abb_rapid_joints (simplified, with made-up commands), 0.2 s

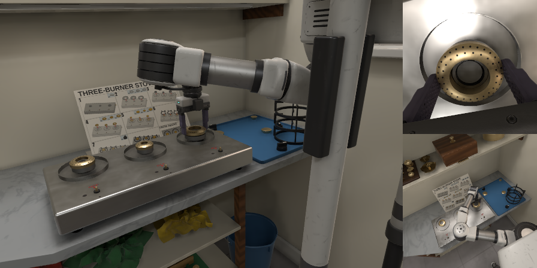R joints -66 101 95 109 81 81 -45, 706 95 938, 0 0 -100, 5 -100 0, 80. Torso joints 662. Base. Camera -146 518 1269, 83 -44 -35, -48 -87 -6
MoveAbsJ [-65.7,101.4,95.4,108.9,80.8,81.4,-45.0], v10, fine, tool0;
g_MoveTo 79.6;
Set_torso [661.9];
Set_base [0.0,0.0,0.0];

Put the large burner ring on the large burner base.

MoveAbsJ [-65.6,101.2,95.9,108.9,81.3,81.0,-45.1], v20, fine, tool0;
g_MoveTo 69.6;
Set_base [-0.1,-0.1,0.0];
